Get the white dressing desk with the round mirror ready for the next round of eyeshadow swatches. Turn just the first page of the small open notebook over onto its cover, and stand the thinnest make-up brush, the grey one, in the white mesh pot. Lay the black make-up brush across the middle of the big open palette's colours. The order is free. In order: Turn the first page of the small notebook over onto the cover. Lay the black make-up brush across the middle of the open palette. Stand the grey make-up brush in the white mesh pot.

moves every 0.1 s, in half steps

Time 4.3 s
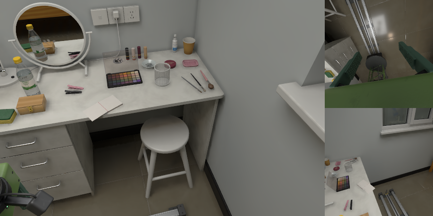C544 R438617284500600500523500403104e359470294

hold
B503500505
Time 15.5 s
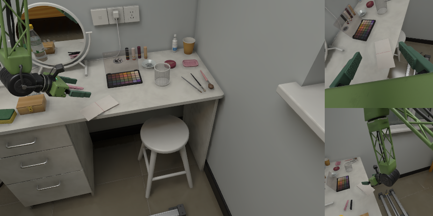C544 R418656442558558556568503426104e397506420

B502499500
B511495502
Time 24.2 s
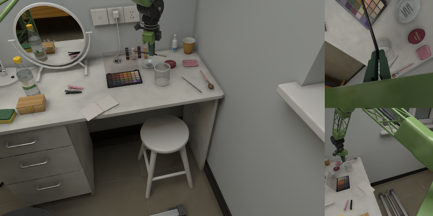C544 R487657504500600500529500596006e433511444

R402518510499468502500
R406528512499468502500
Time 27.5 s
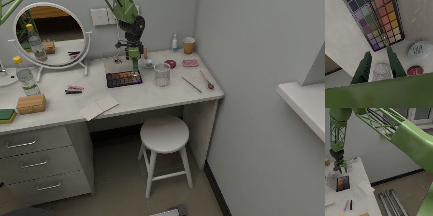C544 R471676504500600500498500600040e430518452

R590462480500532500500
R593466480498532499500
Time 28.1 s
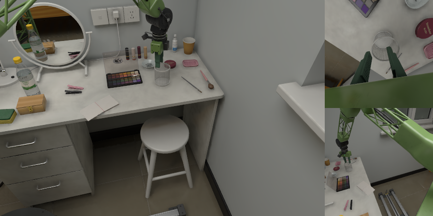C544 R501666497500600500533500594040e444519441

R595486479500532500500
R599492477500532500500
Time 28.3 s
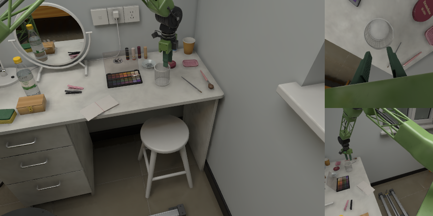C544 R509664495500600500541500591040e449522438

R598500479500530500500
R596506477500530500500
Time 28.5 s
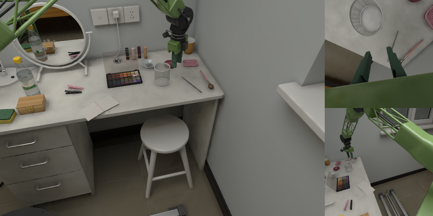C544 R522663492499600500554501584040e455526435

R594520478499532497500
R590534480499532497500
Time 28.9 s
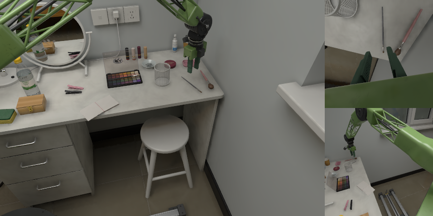C544 R541671488500600500573500568040e466541431

R537568491500524500500
R517556497501518498500
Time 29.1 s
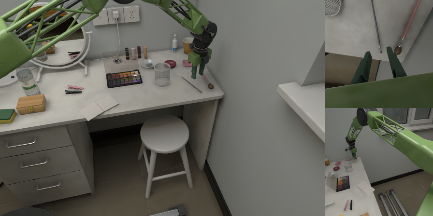C544 R546678487499600499579501561040e470549431

R504530501501510498500
R499510502
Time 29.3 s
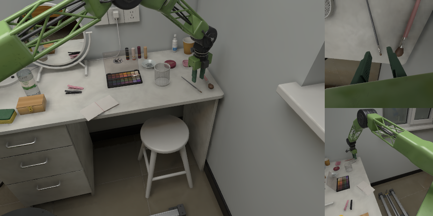C544 R547682487500600500582500557040e470552432

hold
hold
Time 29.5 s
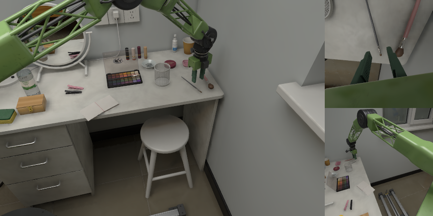C544 R546682487500600500582500557040e470552432

R498522499500502500478
R499544497
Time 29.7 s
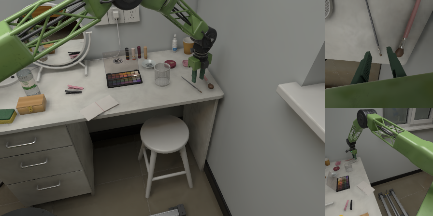C544 R546684487500600500582500557037e471553432

R500554500
R500548500
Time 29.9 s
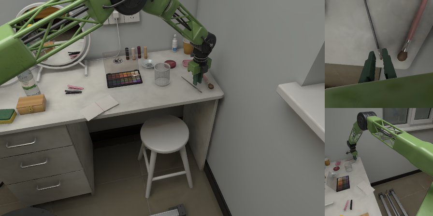C544 R546690487500600500583500556018e472557433

R500540500
R500530500
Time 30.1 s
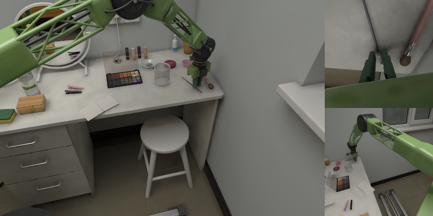C544 R546694487500600500583500556018e473560433

R500518500
R500512500
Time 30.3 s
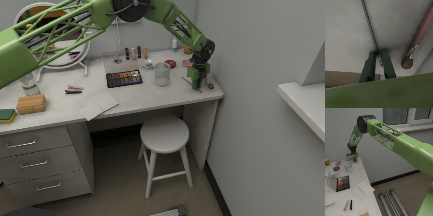C544 R546697487500600500583500556018e473562433

hold
hold
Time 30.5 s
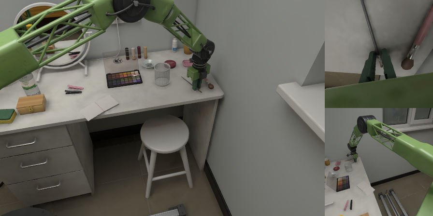C544 R546697487500600500583500556018e473562433

R500504500500500500491
R500504500500500500491
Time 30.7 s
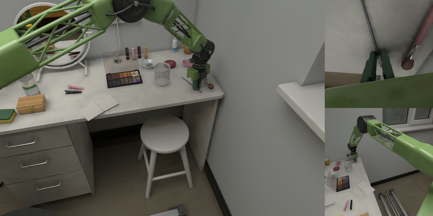C544 R546697487500600500583500556015e473562433

R500502500500500500486
hold
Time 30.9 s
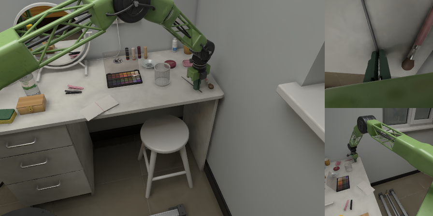C544 R546697487500600500583500556006e473562433

hold
hold
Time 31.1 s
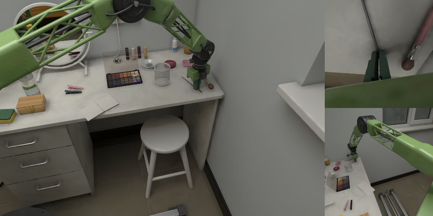C544 R546697487500600500583500556006e473562433

hold
hold
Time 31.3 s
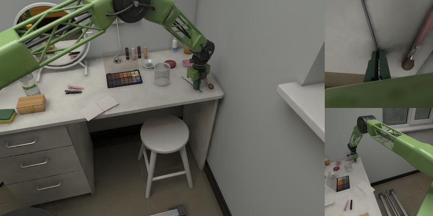C544 R546697487500600500583500556005e473562433

R500486500
R500468500497502498500
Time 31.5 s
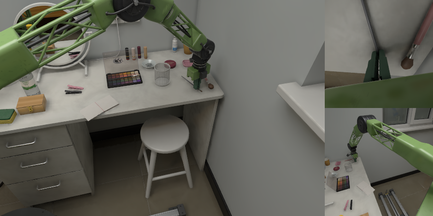C544 R546695487500600500583500556005e473561433

R499444497487504494500
R496430495477506492500
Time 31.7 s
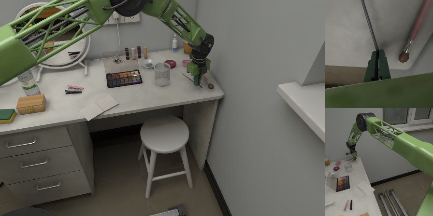C544 R546691486502600496583501555005e471558434

R494420494471506490500
R492420490469506489500
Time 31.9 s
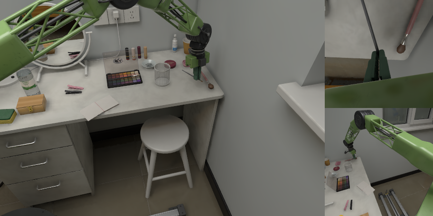C544 R545680486506598483585504553005e467553437

R488424492467508488500
R483422493468508486500
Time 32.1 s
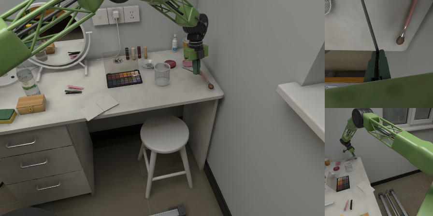C544 R544672485510595472587505549005e464550439

R476424496468508486500
R473424497468506486500
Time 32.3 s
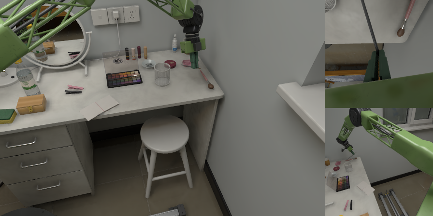C544 R541663484514591461588506546005e460546442

R468428498468506486500
R462430499468508486500
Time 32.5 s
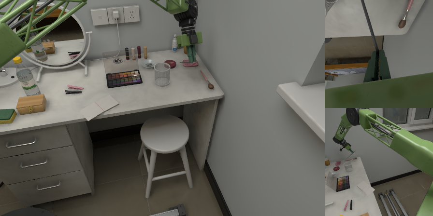C544 R539657484517587453589506545005e455544446

R456434502468508486500
R452436504468506486500
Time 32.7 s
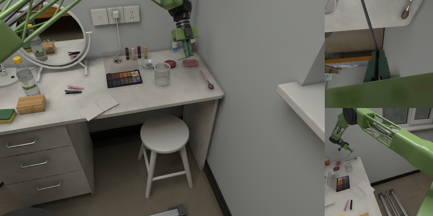C544 R533648484521578441591506541005e451542449

R446442505469506485500
R443450506469506485500
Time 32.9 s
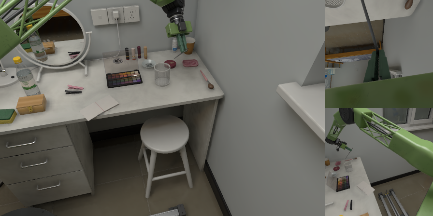C544 R527642485524570433592505538005e446540453

R451464506474504488500
R462474506481502490500
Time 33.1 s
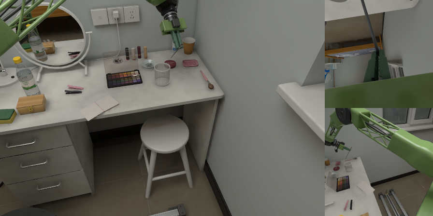C544 R522638486526563427593504537005e442539456

R479486503489502495500
hold
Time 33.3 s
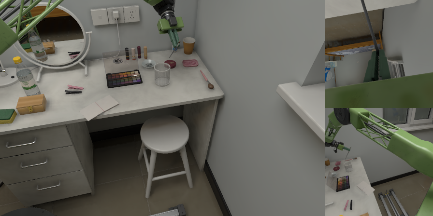C544 R520637486527560424593504536005e440539458

hold
hold
hold
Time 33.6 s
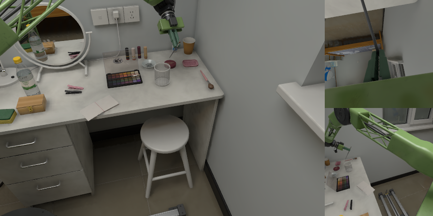C544 R520637486526560424593504536005e440540458

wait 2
R500502500
hold
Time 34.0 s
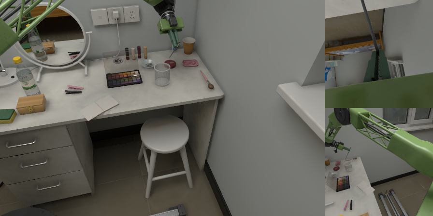C544 R520637486526560424593504536005e440540458

hold
hold
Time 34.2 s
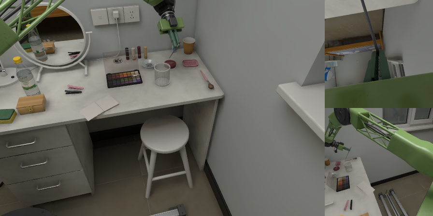C544 R520638486526560424593504536005e440540458

R487494501495500497500
R472488503490502493500
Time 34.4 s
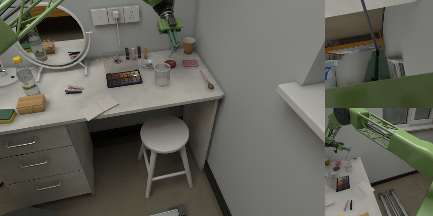C544 R518637486527558423593503535005e439540458

R455486506483502489500
R451492506479502488500
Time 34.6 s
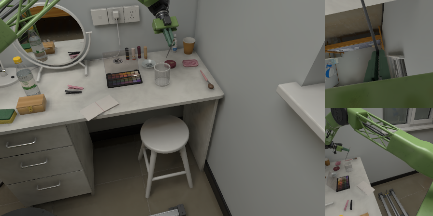C544 R514636487528553420594502535005e436539461

R455504506479502488500
R466518504482504491500
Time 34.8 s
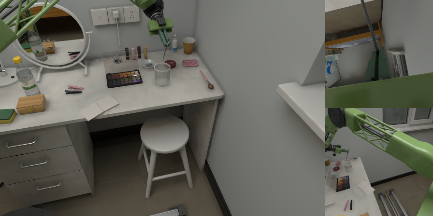C544 R508636487530544415594500534005e433541464

R482536502489502495500
R494552501
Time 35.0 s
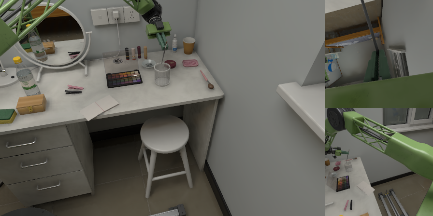C544 R507641487530541414594500533005e433545466

R500570500
R502584501
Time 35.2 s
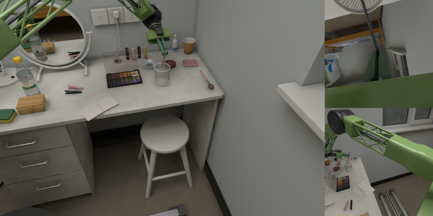C544 R507647487530541414594500533005e434551468

R500584500
R500574500
